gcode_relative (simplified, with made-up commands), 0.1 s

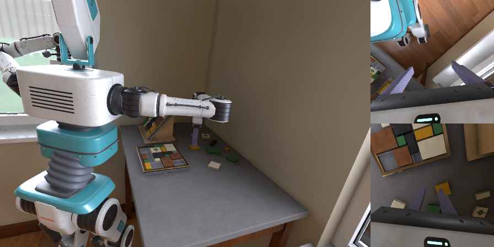R 419 -416 56, -1 1 -100, 98 19 -1, 42. L 260 239 272, 0 0 -100, 0 100 0, 128. Base. Camera -594 -563 548, 92 19 -35, 23 -97 9

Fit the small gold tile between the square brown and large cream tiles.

T1 G91 G1 X12.8 Y-24.4 Z0.0 A0.0 B0.1 C-3.8 S42.0
